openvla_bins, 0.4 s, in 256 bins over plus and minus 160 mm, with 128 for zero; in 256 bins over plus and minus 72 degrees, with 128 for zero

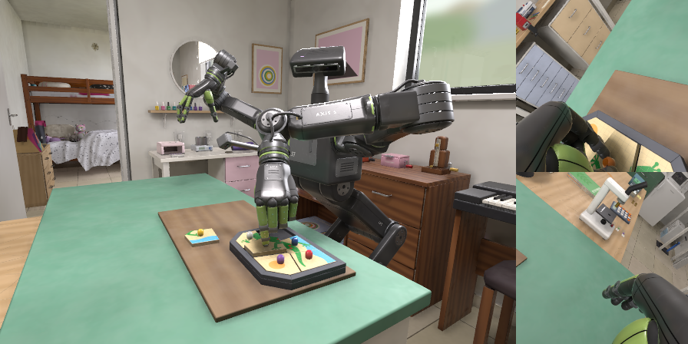R -199 -180 994, -1 98 21, -85 10 -51, 96, tips 15 -12 123, 21 106 124, 4 106 125, -13 107 122, -28 104 102. L 15 121 551, 0 98 22, 2 -22 98, 1, tips 16 -36 125, 16 -60 125, 7 -44 66, -10 -42 59, -22 -41 53. Camera 1083, 1 -98 -20

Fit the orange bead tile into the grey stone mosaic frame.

128 128 128 128 128 128 255 128 128 128 128 128 128 128 128 128 128 128 128 128 128 128 128 133 127 128 128 128 1 128 128 128 128 128 128 128 128 128 128 128 128 128 128 128
